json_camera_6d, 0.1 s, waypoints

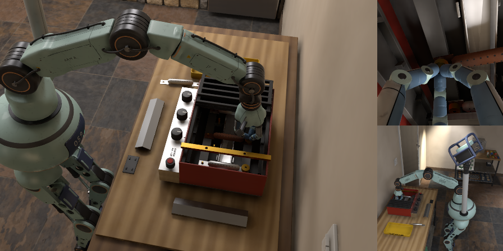R 200 32 1291, 10 64 76, -55 -60 58, 4, tips 0 -11 147, 8 4 146, -9 5 146. Base. Camera 1954, 0 -63 -77
{"arm": {"position": [0.200, 0.032, 1.291], "rotation": [-0.827, 0.478, -0.296, -0.554, -0.601, 0.575], "gripper": 0.004, "thumb": [0.000, -0.011, 0.147], "index": [0.008, 0.004, 0.146], "middle": [-0.009, 0.005, 0.146]}, "base": [0.000, 0.000, 0.000]}

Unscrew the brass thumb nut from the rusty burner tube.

{"arm": {"position": [0.199, 0.040, 1.301], "rotation": [-0.648, 0.619, -0.444, -0.757, -0.456, 0.469], "gripper": 0.016, "thumb": [0.000, -0.009, 0.146], "index": [0.017, 0.003, 0.150], "middle": [-0.016, 0.013, 0.151]}, "base": [0.000, 0.000, 0.000]}
